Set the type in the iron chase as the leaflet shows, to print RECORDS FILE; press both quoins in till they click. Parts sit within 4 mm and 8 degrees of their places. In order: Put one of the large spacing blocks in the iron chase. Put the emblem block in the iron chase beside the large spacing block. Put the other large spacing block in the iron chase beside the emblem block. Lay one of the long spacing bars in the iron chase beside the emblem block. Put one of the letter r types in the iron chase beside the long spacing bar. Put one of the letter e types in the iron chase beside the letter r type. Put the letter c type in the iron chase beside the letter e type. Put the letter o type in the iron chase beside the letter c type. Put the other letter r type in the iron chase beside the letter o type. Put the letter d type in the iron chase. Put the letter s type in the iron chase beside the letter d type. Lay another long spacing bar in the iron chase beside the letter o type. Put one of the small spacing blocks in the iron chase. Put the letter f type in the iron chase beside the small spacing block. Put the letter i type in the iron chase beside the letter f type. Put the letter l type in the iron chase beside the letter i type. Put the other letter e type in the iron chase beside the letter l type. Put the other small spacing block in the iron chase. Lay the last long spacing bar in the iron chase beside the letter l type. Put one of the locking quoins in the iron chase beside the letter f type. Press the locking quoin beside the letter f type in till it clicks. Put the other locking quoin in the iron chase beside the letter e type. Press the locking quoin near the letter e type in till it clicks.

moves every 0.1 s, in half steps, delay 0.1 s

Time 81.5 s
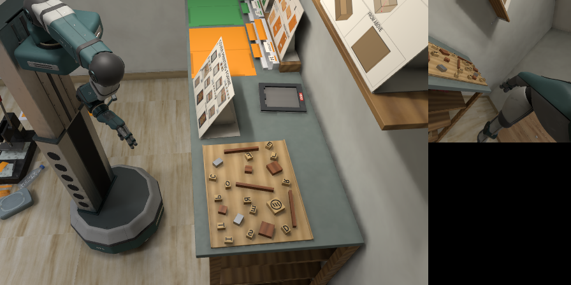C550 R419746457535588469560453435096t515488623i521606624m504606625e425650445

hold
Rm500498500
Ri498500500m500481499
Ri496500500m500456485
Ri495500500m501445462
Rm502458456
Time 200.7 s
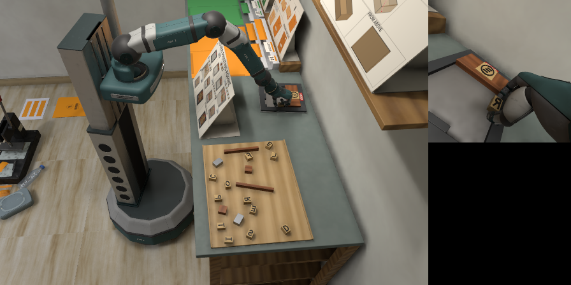C550 R588785548503599514600498496020t515522625i515571626m507543574e503665530

R500478500499500503500
R500474500
R497476499499500503500i500499500
R488482499498500505500
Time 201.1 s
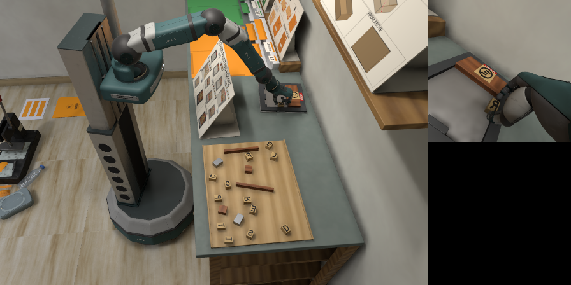C550 R588781548502599514600499496021t515522625i515572626m507544574e502662530

R474490502500500509500
R454496506500500509500
R438500507500500509500
R449508506
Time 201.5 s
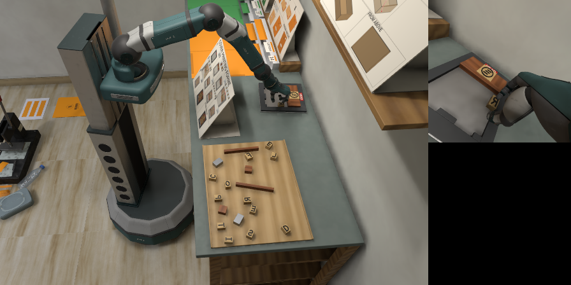C550 R582778548497599514600504496020t515522625i515571626m507544574e500657530

R470514502
R489520501
R497524499
R509516500
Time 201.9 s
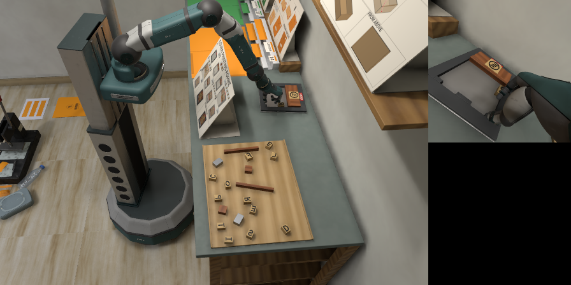C550 R574781549494599514600506496020t515522625i515571626m507544574e499655531

R517506498
R521500498
R521500498
R520500499
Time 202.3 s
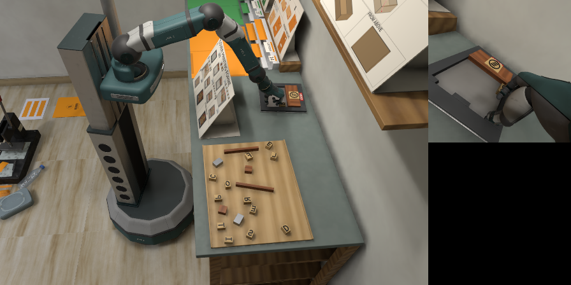C550 R577783549494599514600506496020t515522625i515571626m507544574e500658531

R520498499
R512498498
R506500499500500500500
Ri500504500
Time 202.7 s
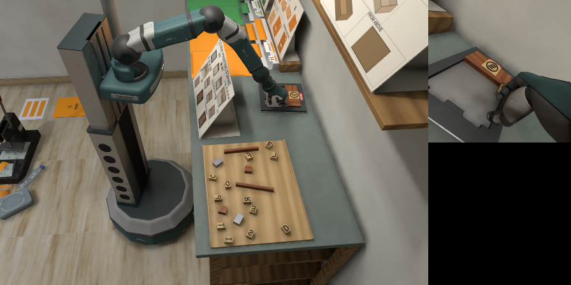C550 R581783549494599513600506496019t515522625i516568625m507544574e501660531

Ri499505500
R500500500i499506500
R498496501i499507501
R496490500i499507501
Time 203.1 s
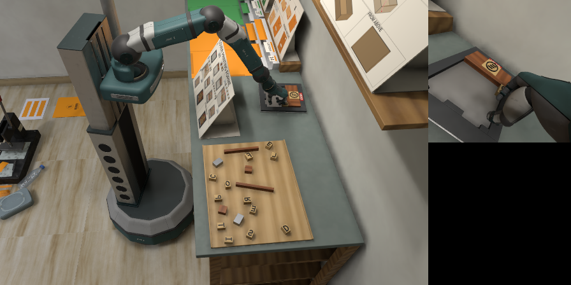C550 R581783549494599513600506496019t515522625i515568625m507544574e501660531

R497474499i499506501
R499456494499500498500
R502446465496500493500i500498500
R503448442494500488500
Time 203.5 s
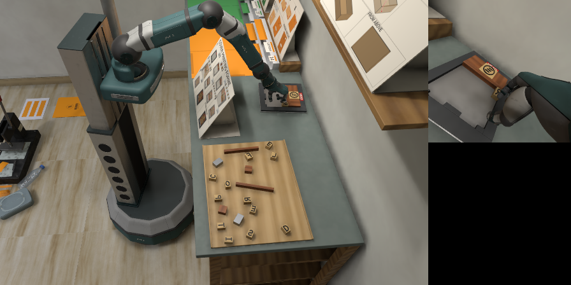C550 R580776547496599513600505496022t515522625i515575626m507544574e500655530

R504468455495500491500
R502488483
Ri500499500
hold
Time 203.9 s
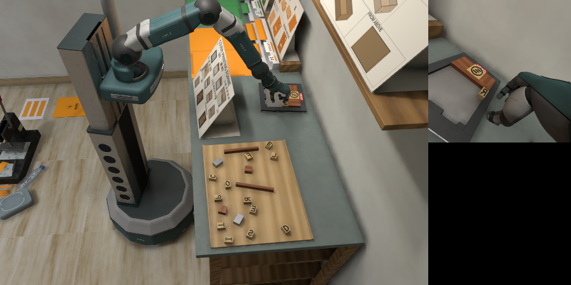C550 R581770540501599510600500496021t515522625i515572626m507544574e498649526

R499500498
hold
R498500492
R494502449497506499500
